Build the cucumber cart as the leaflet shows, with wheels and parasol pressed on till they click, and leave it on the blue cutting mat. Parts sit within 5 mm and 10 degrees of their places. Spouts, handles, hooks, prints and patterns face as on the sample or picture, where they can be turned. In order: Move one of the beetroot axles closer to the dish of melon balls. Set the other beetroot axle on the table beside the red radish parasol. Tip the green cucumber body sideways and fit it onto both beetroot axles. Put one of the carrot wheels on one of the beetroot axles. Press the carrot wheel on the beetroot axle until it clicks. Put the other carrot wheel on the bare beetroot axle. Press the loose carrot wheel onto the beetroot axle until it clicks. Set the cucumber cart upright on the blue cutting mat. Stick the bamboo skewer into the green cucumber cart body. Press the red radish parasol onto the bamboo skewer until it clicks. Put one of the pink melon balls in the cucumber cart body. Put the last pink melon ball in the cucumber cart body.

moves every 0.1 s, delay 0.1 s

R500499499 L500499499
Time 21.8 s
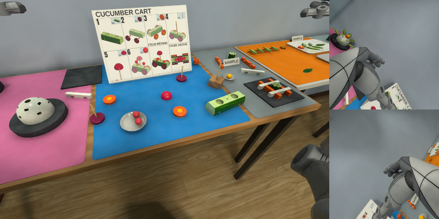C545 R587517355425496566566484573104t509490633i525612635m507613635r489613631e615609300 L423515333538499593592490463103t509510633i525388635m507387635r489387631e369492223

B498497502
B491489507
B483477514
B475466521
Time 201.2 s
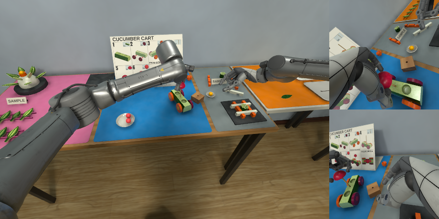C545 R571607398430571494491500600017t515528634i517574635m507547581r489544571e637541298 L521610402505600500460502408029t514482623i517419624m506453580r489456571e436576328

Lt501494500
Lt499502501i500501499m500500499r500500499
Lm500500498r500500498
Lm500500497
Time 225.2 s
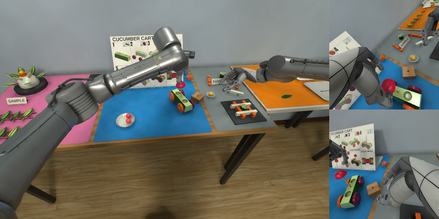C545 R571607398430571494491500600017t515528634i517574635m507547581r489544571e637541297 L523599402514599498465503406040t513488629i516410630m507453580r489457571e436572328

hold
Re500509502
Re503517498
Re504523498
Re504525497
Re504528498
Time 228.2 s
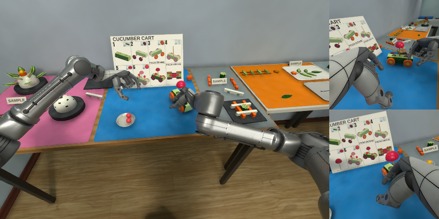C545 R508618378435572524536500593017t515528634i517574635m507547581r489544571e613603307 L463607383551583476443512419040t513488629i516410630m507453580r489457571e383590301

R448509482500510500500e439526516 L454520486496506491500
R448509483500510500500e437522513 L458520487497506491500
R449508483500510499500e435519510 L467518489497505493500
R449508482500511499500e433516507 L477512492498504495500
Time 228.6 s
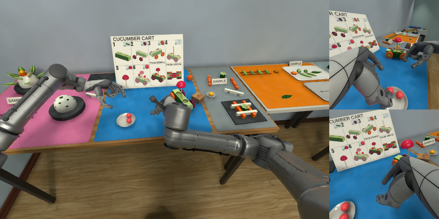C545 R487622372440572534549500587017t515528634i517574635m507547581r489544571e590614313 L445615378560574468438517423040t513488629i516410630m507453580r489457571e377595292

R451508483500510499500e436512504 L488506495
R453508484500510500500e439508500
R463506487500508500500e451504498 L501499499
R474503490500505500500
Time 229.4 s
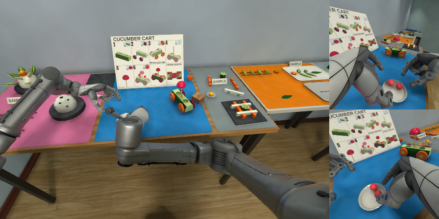C545 R463626364448573544564500577017t515527634i517574635m507547581r489544571e554620314 L441618376561571466437518424040t513488629i516410630m507453580r489457571e377596290

hold
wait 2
R503500500 L502499500
hold
hold
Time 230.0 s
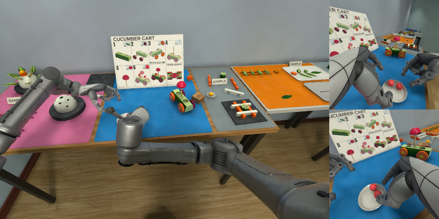C545 R463626364448573543564500577017t515527634i517574635m507547581r489544571e554620314 L441618377561571466437518424040t513488629i516410630m507453580r489457571e377596290

hold
R498501501
R496504503
R493509505
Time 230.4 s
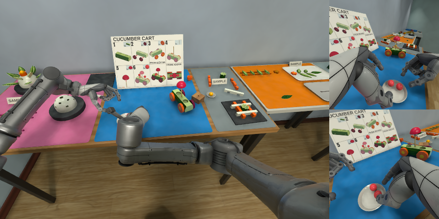C545 R462627365448573543564500577017t515527634i517574635m507547581r489544571e554620314 L441618377561571466437518424040t513488629i516410630m507453580r489457571e377596291

R492512507
R494514505
R497513502e499501499
R500510500
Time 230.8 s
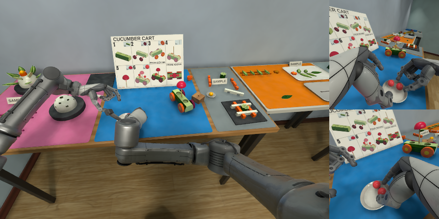C545 R459632367448573543564500577017t515527634i517574635m507547581r489544571e552621313 L441618377561571466437518424040t513488629i516410630m507453580r489457571e377596290

R501505500
hold
R501500499
Rt501503500i500499500
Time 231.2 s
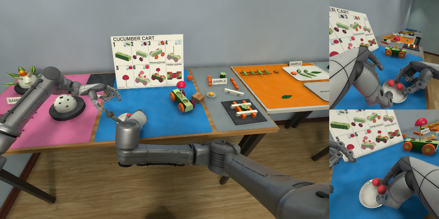C545 R459635367448573543564500577017t515527634i517574635m507547581r489544571e552621312 L441618377561571466437518424040t513488629i516410630m507453580r489457571e377596290

Rt501507500i499495500
Ri500492500
Rt501505500i500493500
Rt500502499i500498499
Rt500505498i500497498m500500497r500500498
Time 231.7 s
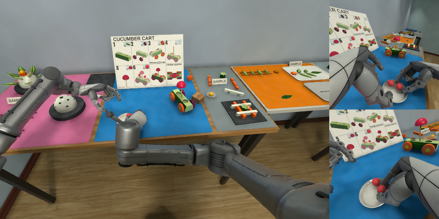C545 R459635367448573543564500577010t515532635i516570636m507547581r489544571e552621312 L441618377561571466437518424040t513488629i516410630m507453580r489457571e377596290

Rr500500497
Rt501507499i501494499m500500496r500500497
Rm500500497r500501497
hold
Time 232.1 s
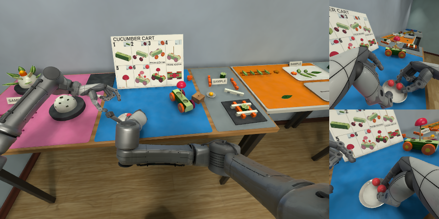C545 R459635367448573543564500577010t516533634i516570635m507547577r489544568e552621312 L441618377561571466437518424040t513488629i516410630m507453580r489457571e377596290

Rm500500497
hold
R501496499
R501492499
R503487500
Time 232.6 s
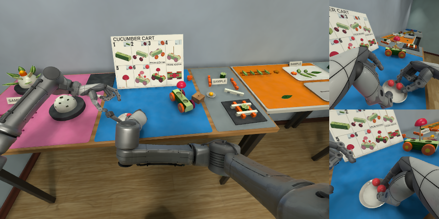C545 R459634367448573543564500577009t516533635i516570636m507547574r489545566e552621312 L441618377561571466437518424040t513488629i516410630m507453580r489457571e377596290

R507484501
R518484504501500501500e514495506
R529486507501501502500e527497505
R542488512502501504500e540499502
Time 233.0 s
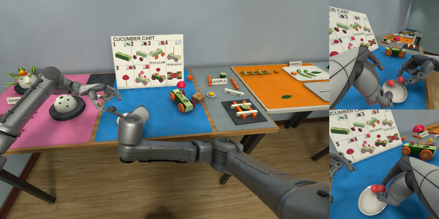C545 R464628369447573544564500577009t516533635i516570636m507547574r489545566e555620314 L441618377561571466437518424040t513488629i516410630m507453580r489457571e377596291

R550491514503500504500e549500497
R554492515504500504500e554498494
R554492515504500504500e554496492
R554492514504500504500e553495489
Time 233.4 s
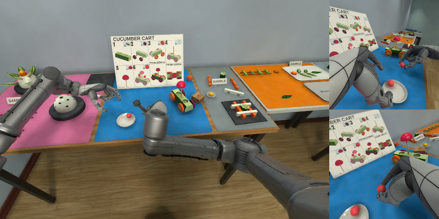C545 R483625375443568547564500577009t516533635i516570636m507547574r489545566e573620313 L441618377561571466437518424040t513488629i516410630m507453580r489457571e377596290

R554492514503500504500e552493486
R554492515503500504500e551491485
R554492515503500504500e549489483
R554493515504500504500e548487481
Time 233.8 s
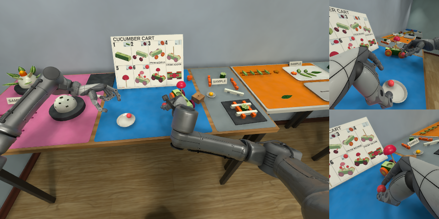C545 R505621381440563549564500577009t516533635i516570636m507547574r489545566e595617308 L441618377561571466437518424040t513488629i516410630m507453580r489457571e376596290

R554492515504501504500e545486479
R550494514504501504500e539487480
R543496514503500503500e531488482
R528502514502500502500e517494489
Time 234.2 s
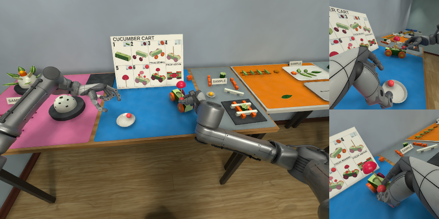C545 R525618388437557553564500577009t516533635i516570636m507547574r489545566e613611300 L440618377561571466437518424040t513488629i516410630m507453580r489457571e376596291

R512506513501500502500e503500496
R500508509e495505501
R496506506e492505503 L500499499
R496504502501501500500e494503503
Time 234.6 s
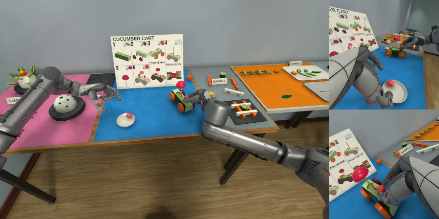C545 R530621393435555553563501577009t516533635i516570636m507547574r489545566e617610296 L441618377561571466437518424040t513488629i516410630m507453580r489457571e376596290

Re497501502
hold
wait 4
R500498499
hold
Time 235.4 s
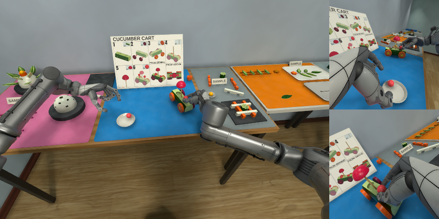C545 R529622393436554554564500577009t516533635i516570636m507547573r489545566e616611297 L441618377561571466437518424040t513488629i516410630m507453580r489457571e376596290

hold
hold
R500500499
R500501499
R500503498
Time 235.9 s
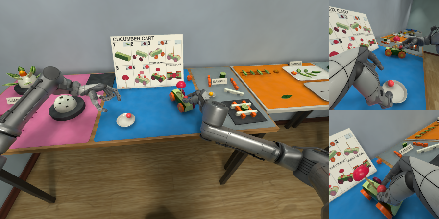C545 R529622393436554554564500577009t516533635i516570636m507547574r489545566e616611297 L441618377561571466437518424040t513488629i516410630m507453580r489457571e376596290

R500504498
R500504499
R501504499
R501504499
